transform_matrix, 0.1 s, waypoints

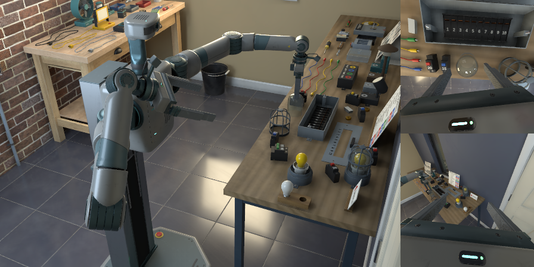R 422 -245 557, 62 65 -43, 62 -75 -23, 128. L 510 749 131, 0 0 -100, 16 -99 0, 102. Base. Camera 883 -1273 1155, -36 77 -53, 92 40 -4
right matrix: 0.477 0.622 0.621 0.422 0.126 -0.748 0.652 -0.245 0.870 -0.233 -0.435 0.557; gripper: 0.128
left matrix: 0.987 0.160 -0.001 0.510 0.160 -0.987 0.002 0.749 0.000 -0.002 -1.000 0.131; gripper: 0.102
base: 0.000 0.000 0.000

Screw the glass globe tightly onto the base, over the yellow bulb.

right matrix: 0.476 0.622 0.622 0.422 0.125 -0.748 0.652 -0.246 0.871 -0.233 -0.433 0.557
left matrix: 0.989 0.147 -0.002 0.505 0.147 -0.989 0.002 0.749 -0.002 -0.002 -1.000 0.070
base: 0.000 0.000 0.001
